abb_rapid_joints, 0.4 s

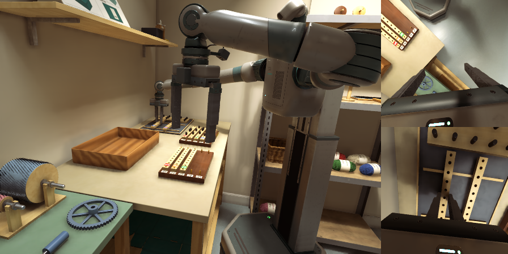R joints 68 57 -74 57 82 -81 -69, 651 -619 820, 0 0 -100, -92 38 0, 23. L joints 97 62 -85 92 -86 101 -119, 604 458 1066, 0 0 -100, -50 87 0, 128. Torso joints 712. Base. Camera 708 1022 1229, -17 -95 -26, -99 16 5
T_ROB_R: MoveAbsJ [68.0,56.8,-74.1,56.8,81.5,-81.1,-68.5], vmax, fine, tool0;
T_ROB_R: g_MoveTo 23.3;
T_ROB_L: MoveAbsJ [97.5,61.8,-85.4,92.3,-85.8,100.8,-118.9], vmax, fine, tool0;
T_ROB_L: g_MoveTo 128.0;
Set_torso [711.8];
Set_base [0.0,0.0,0.0];

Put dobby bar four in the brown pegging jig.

T_ROB_R: MoveAbsJ [73.1,60.3,-75.7,68.7,82.4,-86.4,-59.9], vmax, fine, tool0;
T_ROB_R: g_MoveTo 13.4;
T_ROB_L: MoveAbsJ [97.5,61.8,-85.3,92.2,-85.8,100.9,-118.9], vmax, fine, tool0;
